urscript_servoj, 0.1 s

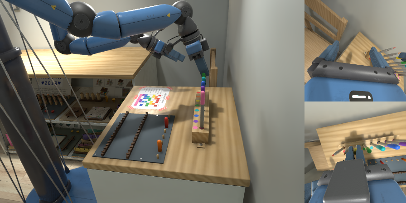R joints -32 45 48 -11 -75 32, 668 102 965, 36 1 -93, 2 -100 0, 11. L joints 11 -10 109 -2 -42 -157, 547 309 952, 82 18 -54, 38 -88 29, 94. Torso joints 757. Base. Camera 676 -674 1273, -24 85 -48, 97 22 -9
servoj([-0.5534, 0.7874, 0.8345, -0.1879, -1.3092, 0.5546]) # right
rq_move(225) # right
servoj([0.1857, -0.1764, 1.9044, -0.0363, -0.7314, -2.7467]) # left
rq_move(0) # left
set_torso([0.757])
set_base([0.000, 0.000, 0.0000])

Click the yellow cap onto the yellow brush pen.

servoj([-0.5508, 0.7960, 0.7947, -0.1816, -1.2994, 0.5549]) # right
rq_move(255) # right
servoj([0.1855, -0.1694, 1.8993, -0.0363, -0.7358, -2.7468]) # left
set_torso([0.756])
